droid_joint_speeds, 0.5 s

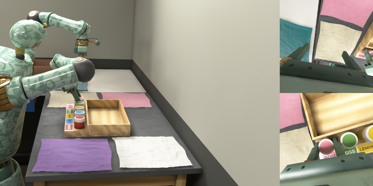R joints 130 -2 -90 116 -137 117 -98, 441 60 58, 45 -3 -89, -7 -100 -1, 43. L joints 17 135 19 116 164 -96 61, 456 325 170, 0 0 -100, 0 -100 0, 110. Torso joints 110. Base. Camera 417 -1481 585, 19 94 -29, 98 -18 6

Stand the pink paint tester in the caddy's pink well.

[-0.01, 0.00, 0.00, -0.01, 0.01, 0.00, 0.00, 0.47, 0.00, 0.00, 0.00, 0.00, 0.00, 0.00, 0.00, 0.00, 0.000, 0.000, 0.000, 0.000]
